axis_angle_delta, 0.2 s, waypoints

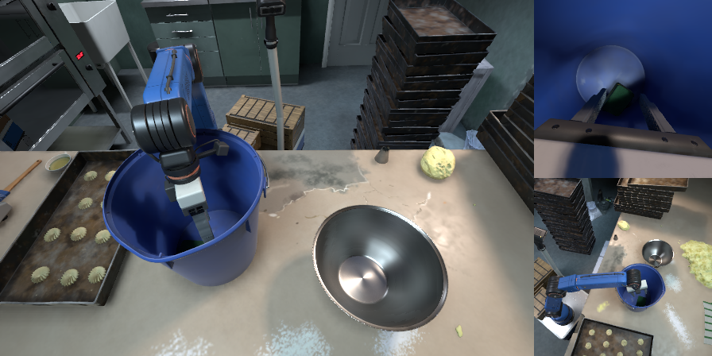R 878 377 106, 17 13 -98, 69 69 21, 77. Camera 1078 652 637, -57 -29 -76, -39 92 -6

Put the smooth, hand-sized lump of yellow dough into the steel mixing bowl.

position: 0.1 0.1 1.0; rotation: -0.31 -0.78 0.55 1.8
